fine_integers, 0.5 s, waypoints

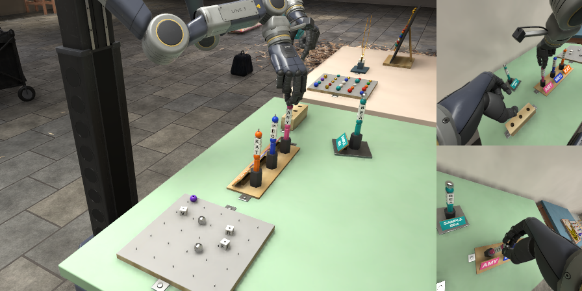R 523 78 148, 0 0 -100, 78 -62 0, 7, tips 15 33 125, 24 56 125, 5 54 126, -10 43 56, -22 41 51. L 451 302 205, 1 -41 -91, -93 33 -15, 18, tips 15 -23 124, 15 -71 126, 6 -43 74, -10 -40 66, -21 -39 59. Base. Camera 824 -792 487, -45 76 -47, 86 51 0
52268,7807,14782,-28273,-13646,28,683,1500,3283,12454,2417,5554,12536,522,5378,12593,-1032,4288,5557,-2201,4138,5099,45073,30243,20462,16209,-23580,5135,1846,1516,-2337,12417,1529,-7051,12560,635,-4316,7412,-980,-4002,6618,-2107,-3879,5947,0,0,0

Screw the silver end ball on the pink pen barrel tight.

52300,7846,14740,-28271,-13643,26,2235,1484,2689,12452,2414,6358,12510,520,6541,12539,-1030,4121,6081,-2106,3889,5519,45090,30241,20458,16212,-23583,5128,1809,1506,-2299,12412,1490,-6993,12479,627,-4327,7435,-986,-3997,6593,-2082,-3883,5953,12,1,1
